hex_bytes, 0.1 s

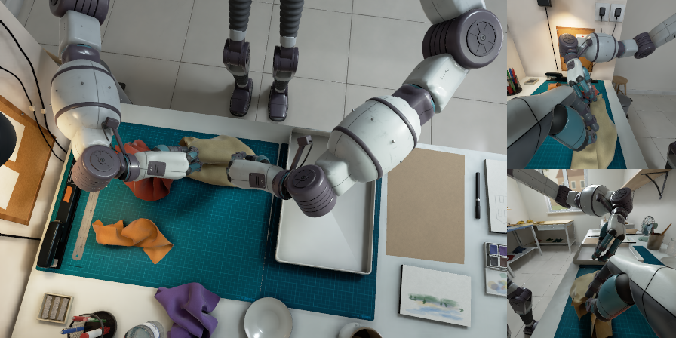R -169 938 332, 22 82 52, 95 -5 -31, 0, tips 22 51 151, 30 70 154, 6 69 153. L -12 911 303, -9 83 55, 99 2 13, 0, tips 19 -50 152, 32 -65 154, 6 -64 154. Base. Camera 1038, 1 96 29, 100 -1 0

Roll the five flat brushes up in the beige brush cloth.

7F18017F57F88127FCFF080080080080080080080080080081580E81182D7C67CAFFF7FF80E7FA800800800800800800800800800
